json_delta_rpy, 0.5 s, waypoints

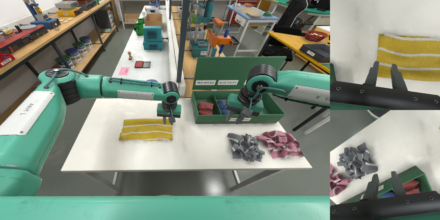R 460 -294 192, 1 0 -100, 33 94 0, 29. L 528 -20 80, 0 1 -100, 8 100 1, 28. Base. Head 0 49. Camera 134 -2 630, 66 0 -75, 0 -100 0

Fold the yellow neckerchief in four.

{"right": {"position": {"x": 0.3, "y": -4.5, "z": 0.9}, "rotation": {"roll": 0.2, "pitch": 0.2, "yaw": 9.6}}, "left": {"position": {"x": 2.0, "y": -20.9, "z": -21.1}, "rotation": {"roll": 0.0, "pitch": -0.3, "yaw": 5.3}}, "base": {"forward": 0.0, "left": -0.1, "turn_left": 0.0}}
